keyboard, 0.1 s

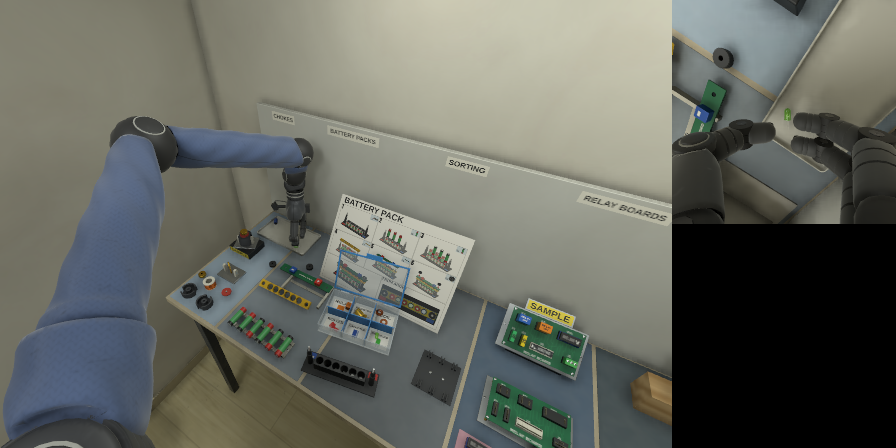R -138 801 845, -2 99 -17, 5 17 98, 18, tips 0 -21 158, 15 19 160, -15 19 160. Base. Camera 845, 1 65 76, 100 -1 0

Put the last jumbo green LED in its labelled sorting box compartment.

> f8 q1 x4
